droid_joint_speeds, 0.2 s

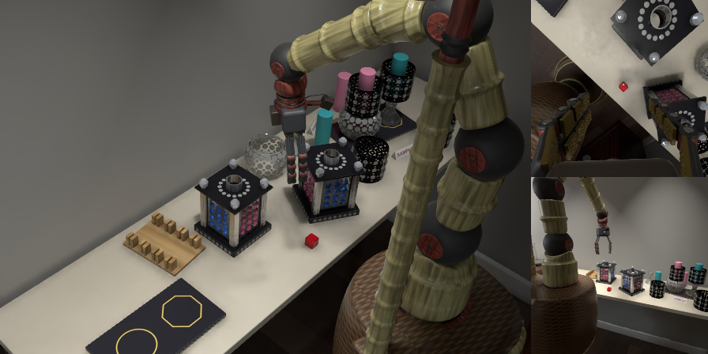R joints -15 -6 26 110 -6 54 -47, 440 86 1060, -5 -10 -99, 91 -41 0, 90. Torso joints 222. Base. Camera -546 820 2056, 63 -42 -65, -52 -85 5

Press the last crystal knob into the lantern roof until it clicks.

done
